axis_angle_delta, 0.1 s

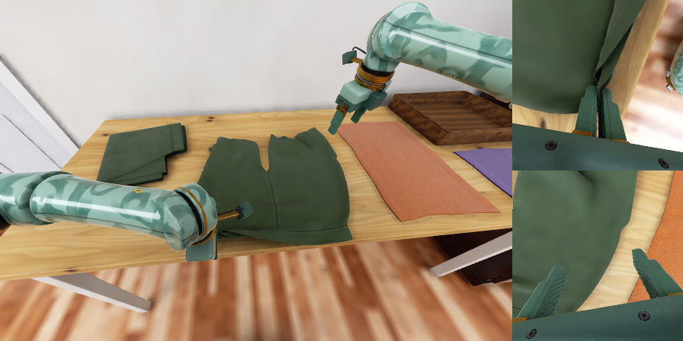R 627 -294 964, 20 1 -98, 44 -90 8, 80. L 415 76 810, 30 -1 -95, -95 0 -30, 4. Base. Head -6 46. Camera 210 -8 1235, 69 -7 -72, -10 -100 0

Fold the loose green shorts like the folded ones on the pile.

right position: 0.2 0.1 -0.3; rotation: 0.23 -0.30 -0.92 1.8
left position: 0.0 0.0 0.0; rotation: -0.03 1.00 0.01 1.8; gripper: 0.0
base: 0.0 0.0 0.0
